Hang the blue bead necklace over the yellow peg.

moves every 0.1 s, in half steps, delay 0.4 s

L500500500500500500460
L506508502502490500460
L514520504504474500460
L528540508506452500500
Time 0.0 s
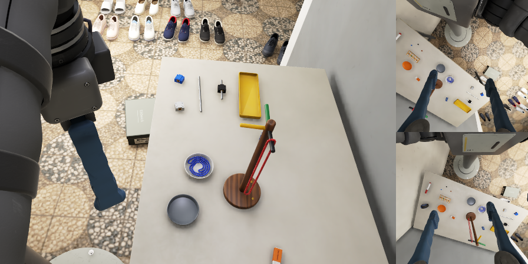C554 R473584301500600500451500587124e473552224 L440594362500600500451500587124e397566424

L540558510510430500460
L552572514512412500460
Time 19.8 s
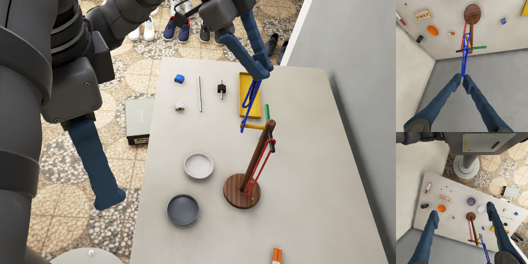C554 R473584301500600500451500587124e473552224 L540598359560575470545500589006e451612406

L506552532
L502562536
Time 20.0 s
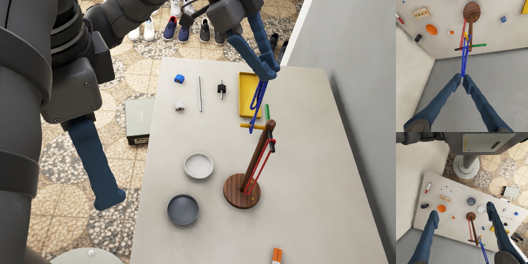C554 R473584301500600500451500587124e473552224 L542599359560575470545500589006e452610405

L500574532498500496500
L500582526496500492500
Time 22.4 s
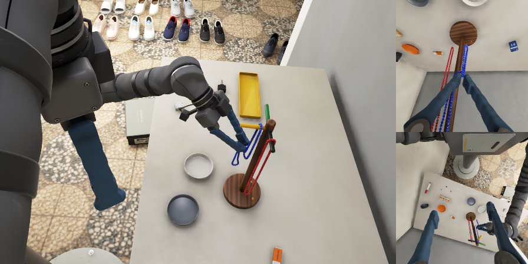C554 R473584301500600500451500587124e473552224 L545674367566567467545500589006e432671410

L500500500500500500519
hold
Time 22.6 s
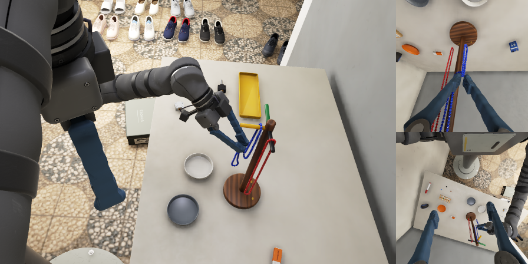C554 R473584301500600500451500587124e473552224 L545674367566567467545500589006e432671410

hold
hold
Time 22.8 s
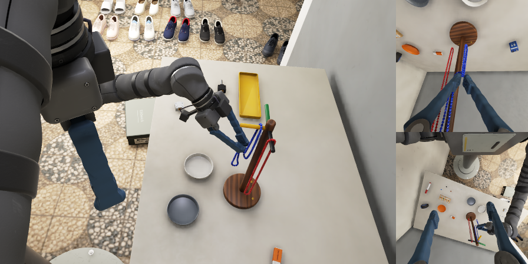C554 R473584301500600500451500587124e473552224 L545674367566567467545500589006e432671410

hold
hold
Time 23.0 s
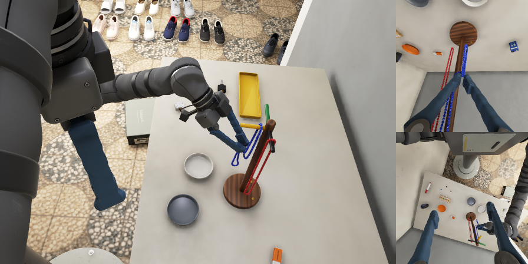C554 R473584301500600500451500587124e473552224 L545674367566567467545500589006e432671410

hold
hold
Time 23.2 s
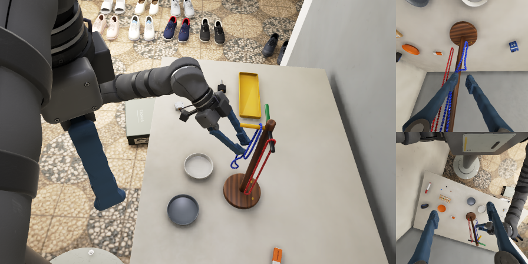C554 R473584301500600500451500587124e473552224 L545674367566567467545500589024e432671410

L496496500
L482488506
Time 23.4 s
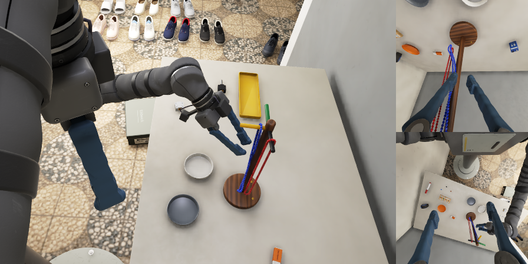C554 R473584301500600500451500587124e473552224 L545674367566567467545500589025e432671410

L464478512
L440470519
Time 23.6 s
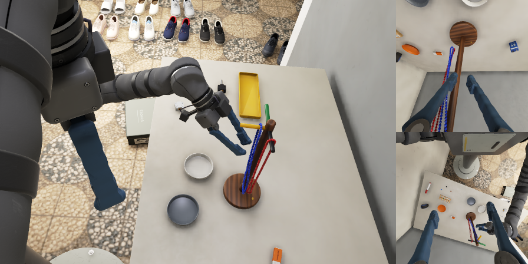C554 R473584301500600500451500587124e473552224 L545674367566567467545500589025e432671410

L420464521
L408460521
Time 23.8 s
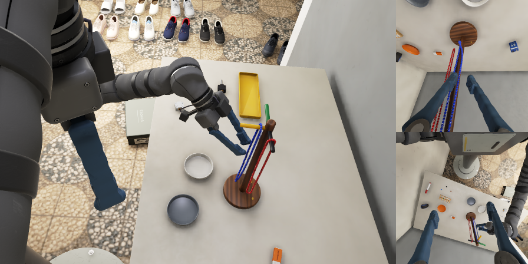C554 R473584301500600500451500587124e473552224 L545674367566567467545500589025e432671410

L406462521
L420468517
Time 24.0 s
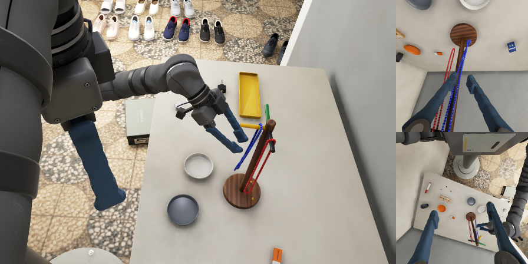C554 R473584301500600500451500587124e473552224 L541672368566567467545500590025e430671412

L440476513
L466488508
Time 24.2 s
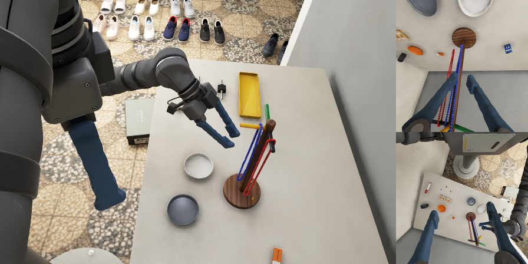C554 R473584301500600500451500587124e473552224 L534669370567567467544499590025e426670416

L484494504
hold
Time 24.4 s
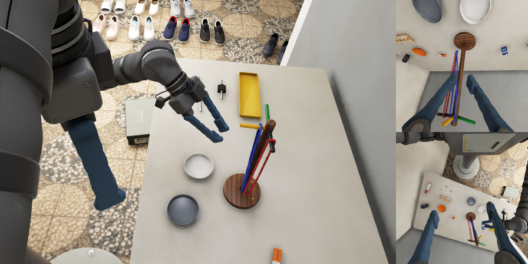C554 R473584301500600500451500587124e473552224 L526665372567567468544499590025e421670420

hold
hold
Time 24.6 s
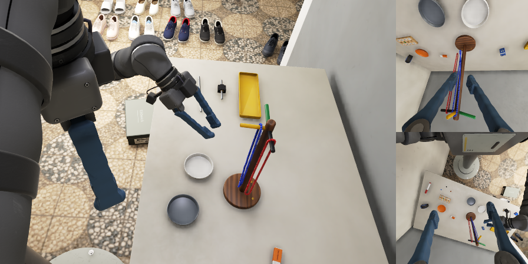C554 R473584301500600500451500587124e473552224 L521663373567567468544499590025e417669423

hold
hold
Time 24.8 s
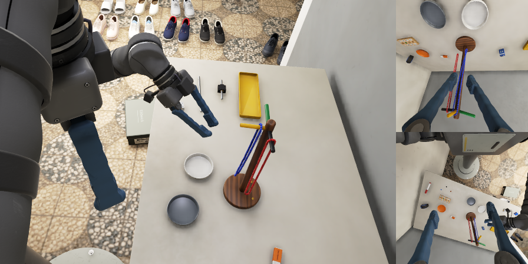C554 R473584301500600500451500587124e473552224 L520663373566567467544500590025e416669424

hold
hold
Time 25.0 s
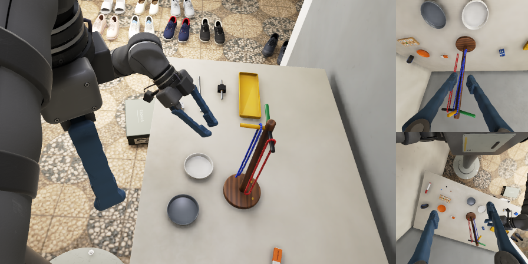C554 R473584301500600500451500587124e473552224 L520663373566567467545500590025e416669424

hold
hold
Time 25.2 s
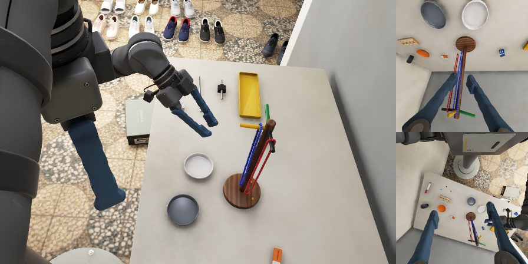C554 R473584301500600500451500587124e473552224 L520663373566567467545500589025e416669424

hold
hold
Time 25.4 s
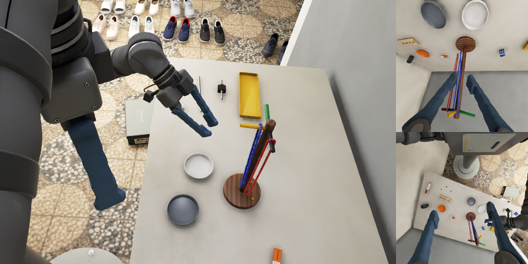C554 R473584301500600500451500587124e473552224 L520663373566567467545500589025e416669424

hold
hold
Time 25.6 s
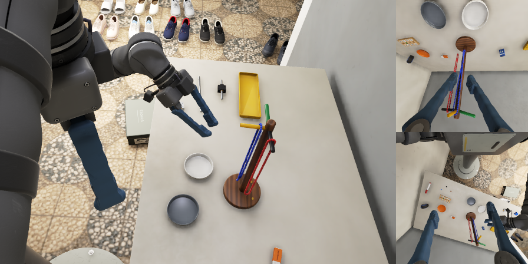C554 R473584301500600500451500587124e473552224 L520663373566567467545500589025e416669424

hold
hold
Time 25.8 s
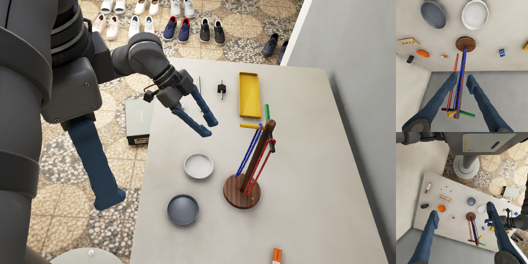C554 R473584301500600500451500587124e473552224 L520663373566567467545500589025e416669424

hold
hold
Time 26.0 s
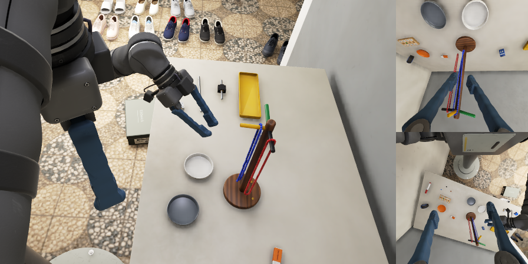C554 R473584301500600500451500587124e473552224 L520663373566567467545500589025e416669424

hold
hold
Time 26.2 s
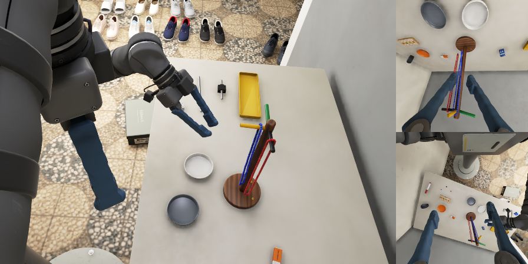C554 R473584301500600500451500587124e473552224 L520663373566567467545500589025e416669424

hold
